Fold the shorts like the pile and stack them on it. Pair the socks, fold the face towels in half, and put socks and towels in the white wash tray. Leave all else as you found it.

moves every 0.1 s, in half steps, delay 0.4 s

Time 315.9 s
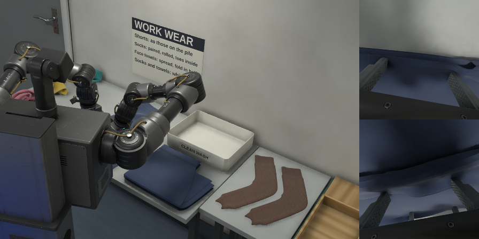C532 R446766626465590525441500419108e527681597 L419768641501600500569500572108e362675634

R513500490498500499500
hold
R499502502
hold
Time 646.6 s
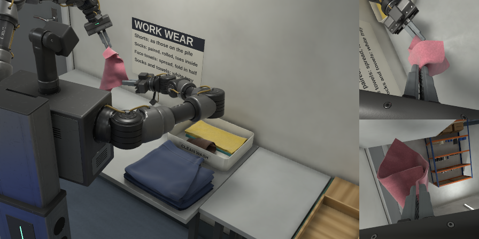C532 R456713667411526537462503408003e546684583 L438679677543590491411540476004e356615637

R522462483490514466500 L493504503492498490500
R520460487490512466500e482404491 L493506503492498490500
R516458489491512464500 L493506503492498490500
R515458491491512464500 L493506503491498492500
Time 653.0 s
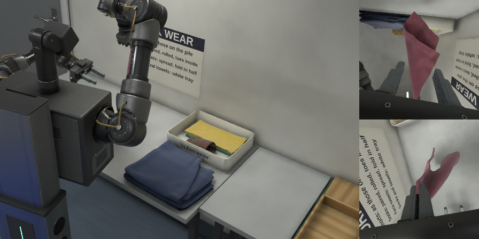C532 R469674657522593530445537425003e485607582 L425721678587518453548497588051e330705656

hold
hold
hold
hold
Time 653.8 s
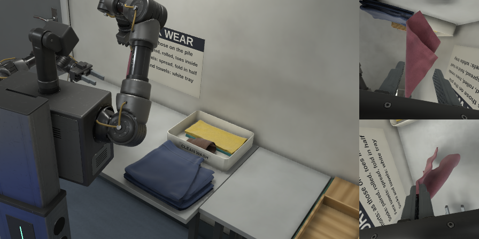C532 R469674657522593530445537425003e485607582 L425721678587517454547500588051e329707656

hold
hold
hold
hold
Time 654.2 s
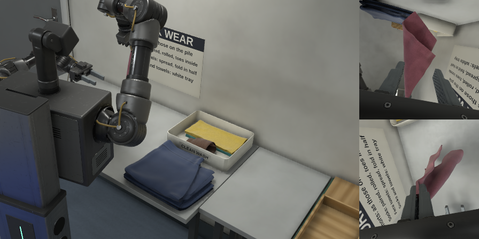C532 R469674657522593530445537425003e485607582 L425721678587517454547500588051e329707656

hold
hold
hold
hold
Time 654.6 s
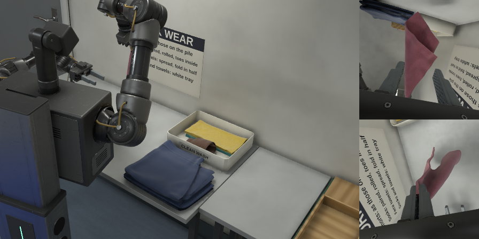C532 R470674657522593530445537425003e485607582 L425721678587517454547500588051e329707656

R500500500500490500500 L506498499500504500500
R500500500500480500500 L511498497501506503500
R501500498502476501500 L517496496501508503500
R504500498502476501500 L518496494502508501500
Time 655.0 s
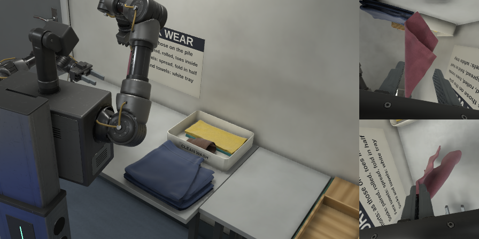C532 R469674657522593530446537425003e485607582 L425721678587517454547500588051e329707656

R501498498500476500500e520494487 L517496496502508501500e520476510
R498498499500476500500 L514496497502506501500e516476512
R498498499500476500500 L513498498501506503500e518474509
R500500500500476500500 L514496497502506501500
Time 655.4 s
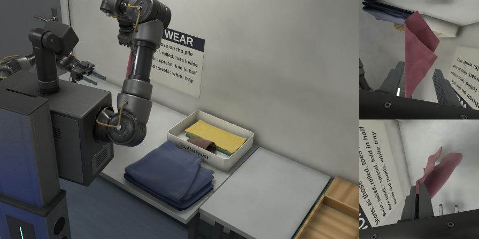C532 R470674657517593534458538417003e490607580 L428720678584518449551500586051e334703658

R503500499500476500500 L519496495502508501500
R503500499500476500500 L517498496502508501500
R501500498500474500500 L517498496501508503500
R498500499500474500500 L514498497501508503500
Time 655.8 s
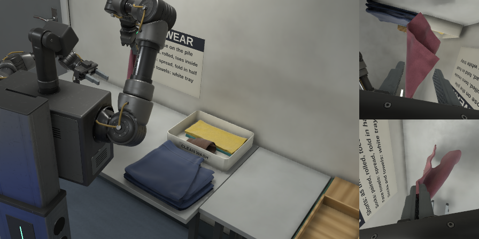C532 R469674657512593535470537412003e494606578 L431719677582519446555500584051e337698660

R498498499500476500500 L515496498502508501500
R501500498500476500500 L517496496502508501500
R501500498500476500500 L515496495502506501500
R501500498500476500500 L515496495502506501500
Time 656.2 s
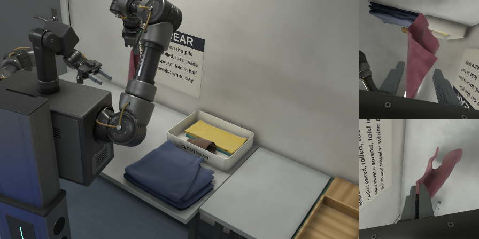C532 R470674657505593537487537408003e498606577 L434719677578521441560500580051e344694661

R498498499500476500500 L514496497502508501500
R499498497500476500500 L515496498501508503500
R499500497500476500500e512500491 L517496496501508503500
R501500498500476500500 L517498496502506501500
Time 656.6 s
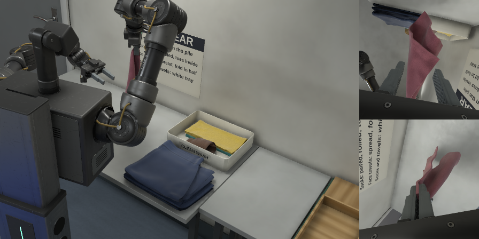C532 R470674657500593537500537407003e502607576 L437718676576522439563499578051e349690662

R501500498500476500500 L515496498502506501500
R499498497500476500500 L514496497502508501500
R499500497500476500500 L515496498502508501500
R501500498500476500500 L517498496502508501500
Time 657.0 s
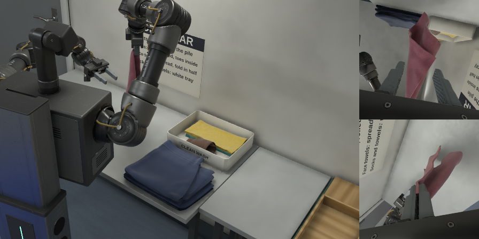C532 R470674656494593537515537408003e505607574 L440718675572523435567500574051e356685663

R501500498500476500500 L515498498501506503500
R499498497500476500500 L514496497501508503500
R499498497500476500500 L514496497500508500500
R499500497500476500500 L515496495502508501500
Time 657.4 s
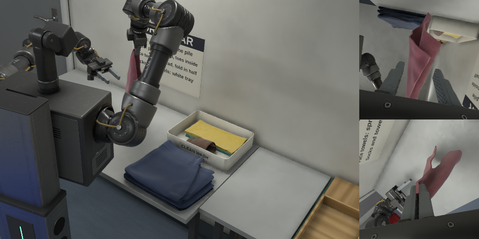C532 R470674656488593535532537413003e508608574 L443717675568524431571499570051e363681662

R499500497500476500500 L515498498502506501500
R502500497500476500500 L515498498502506501500
hold
hold
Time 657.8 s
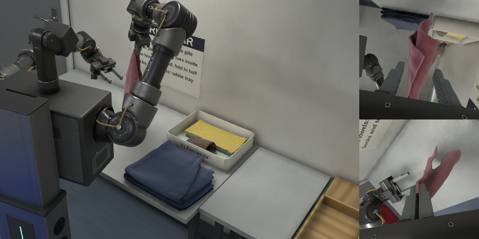C532 R470674656483593533544537418003e510609573 L446717674565525428575500567051e369678661

hold
hold
R498498499500498500500
hold
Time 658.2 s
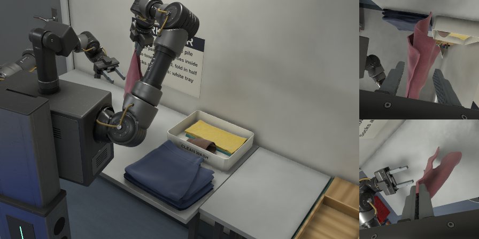C532 R470674655479593531552537423003e511609573 L448716674562526426576500565051e373678661

R500500500
L500498500
hold
hold
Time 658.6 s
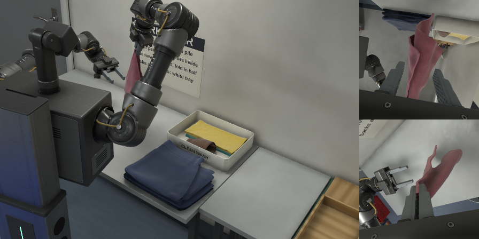C532 R470674655479593531552537423003e511609573 L448716674563526426576500565051e373678661

hold
hold
hold
hold
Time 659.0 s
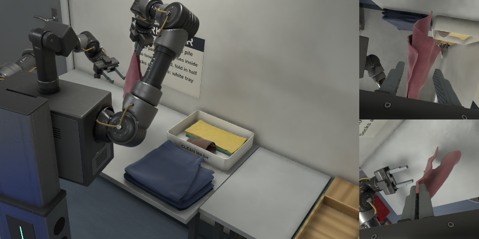C532 R470674655479593531552537423003e511609573 L448716674563526426576500565051e373678661

hold
hold
hold
hold
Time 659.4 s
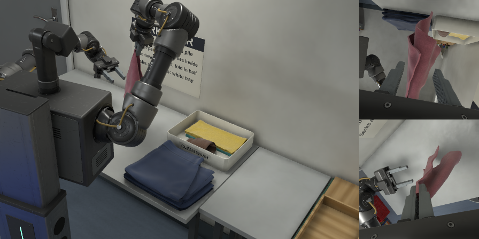C532 R470674655479593531552537423003e511609573 L448716674563526426576500565051e373678661

hold
hold
hold
hold
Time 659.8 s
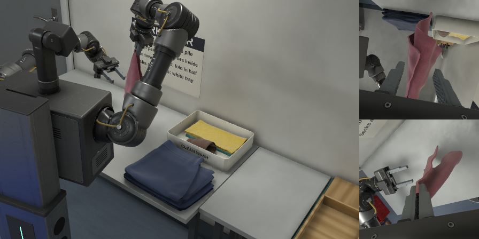C532 R470674655479593531552537423003e511609573 L448716674563526426576500565051e373678661

hold
hold
hold
hold
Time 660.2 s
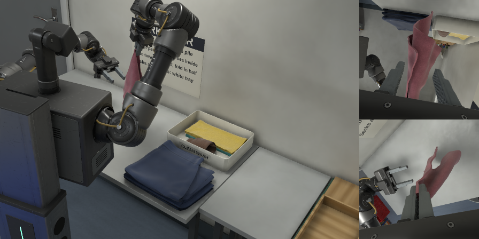C532 R470674655479593531552537423003e511609573 L448716674563526426576500565051e373678661

hold
hold
hold
hold
hold
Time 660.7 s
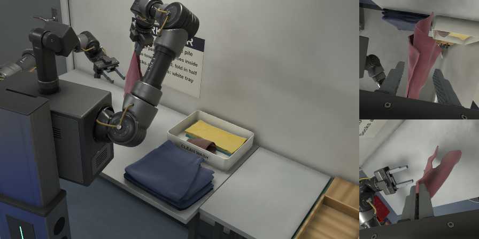C532 R470674655479593531552537423003e511609573 L448716674563526426576500565051e373678661

L510506483500500500497
L522512469
L528514458500500500496
L528514458500500500496
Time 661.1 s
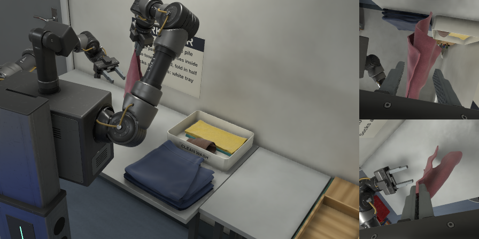C532 R470674655479593531552537423003e511609573 L448716674563526426576500565051e373678661

L528514458
L528514458e502532497
L528514458
L527512460
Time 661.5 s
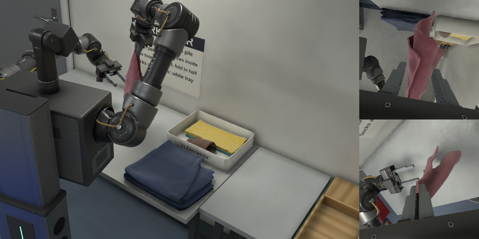C532 R470674655479593531552537423003e511609573 L453719667563526426576500565044e371681661

L516508474
L506502490500500500497
hold
hold
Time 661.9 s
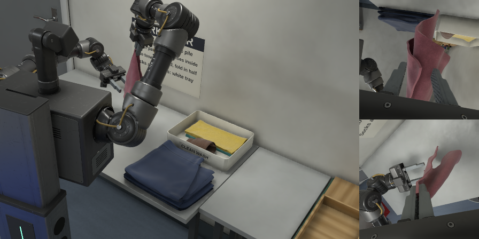C532 R470674655479593531552537423003e511609573 L458722659563526426576500565044e371688661

L500500500500500500460
L498500499500500500460
hold
hold
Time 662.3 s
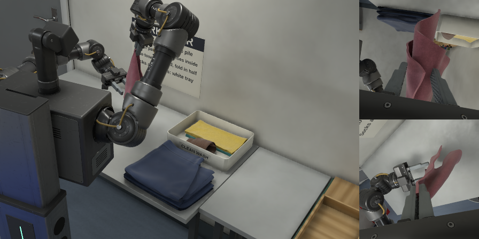C532 R470674655479593531552537423003e511609573 L459722658563526426576500565034e371689660

hold
hold
hold
hold
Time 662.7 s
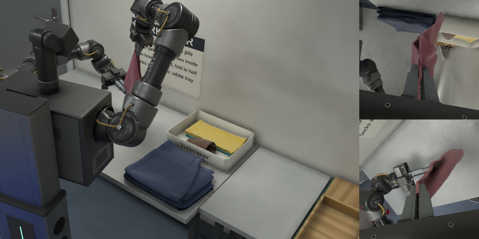C532 R470674655479593531552537423003e511609573 L459722658563526426576500565006e371689660

hold
hold
hold
hold
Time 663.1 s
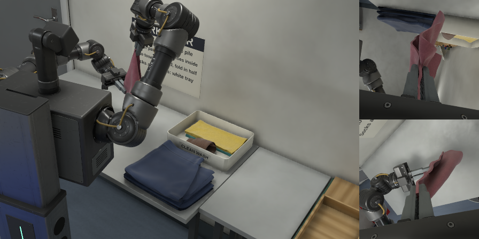C532 R470674655479593531552537423003e511609573 L459722658563526426576500565006e371689660

L500500500500500500514
hold
hold
hold
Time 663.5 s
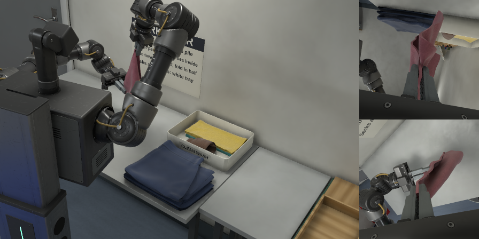C532 R470674655479593531552537423003e511609573 L459722658563526426576500565006e371689661

hold
L495498504
L489496507
L485494509
